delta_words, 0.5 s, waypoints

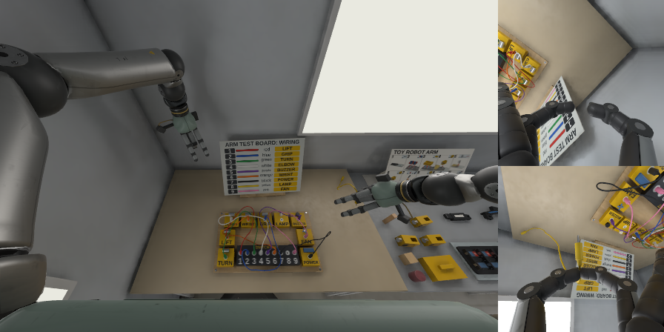R 391 522 319, -27 85 46, -85 1 -53, 0, tips 0 -9 130, 23 104 128, 0 5 132, -23 103 128. L -239 463 525, 1 100 0, -57 0 82, 16, tips 0 18 129, 23 -103 129, 0 -16 131, -23 -103 129. Base. Head 0 49. Camera 803, 0 75 66, 100 0 0

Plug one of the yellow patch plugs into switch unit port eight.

R left 163 down 80 near 45 tipnear 2 ccw 4 tipleft 1t500509494i500500500m500485490r500500500 L right 0 tipaway 0 close 1t500501500i500500500m500500500r500500500 B500500500 E501500
